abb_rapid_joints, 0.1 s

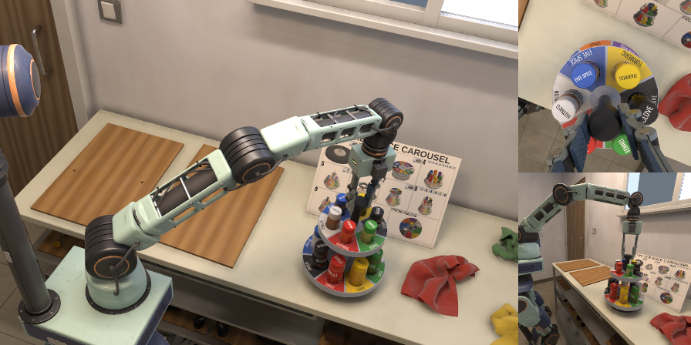R joints 58 49 21 50 -16 83 -80, 455 -479 304, 0 0 -100, 63 -78 0, 38. Torso joints 407. Base. Camera -572 -481 1302, 70 19 -68, 32 -94 6
MoveAbsJ [57.6,49.2,21.4,49.9,-16.1,83.5,-80.1], vmax, fine, tool0;
g_MoveTo 38.3;
Set_torso [407.0];
Set_base [0.0,0.0,0.0];

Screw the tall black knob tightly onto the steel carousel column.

MoveAbsJ [55.1,48.8,15.7,49.6,-11.7,83.1,-52.9], vmax, fine, tool0;
g_MoveTo 33.5;
